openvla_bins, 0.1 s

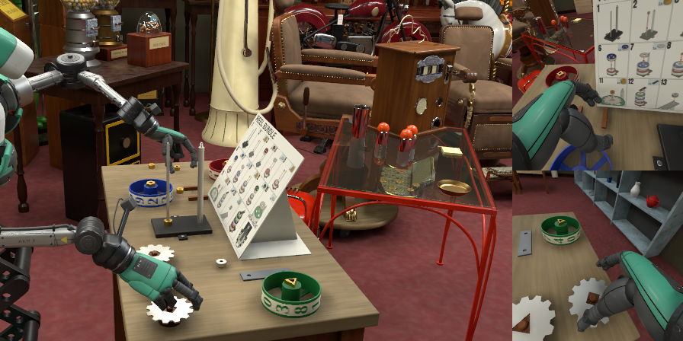R -170 254 1219, 18 67 72, 92 15 -37, 96, tips 15 -10 123, 24 102 125, 6 104 125, -10 40 66, -21 39 60. L -218 -13 1778, 29 96 1, -74 23 -63, 60, tips 15 -10 124, 23 -84 125, 6 -86 125, -10 -40 66, -21 -39 59. Base. Camera 736, 5 -94 -35

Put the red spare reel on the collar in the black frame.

128 128 128 128 128 128 255 128 128 128 128 128 128 128 128 128 128 128 128 128 128 128 137 124 144 128 128 128 158 128 130 128 128 127 128 128 129 128 128 128 129 128 128 128 128 128 128
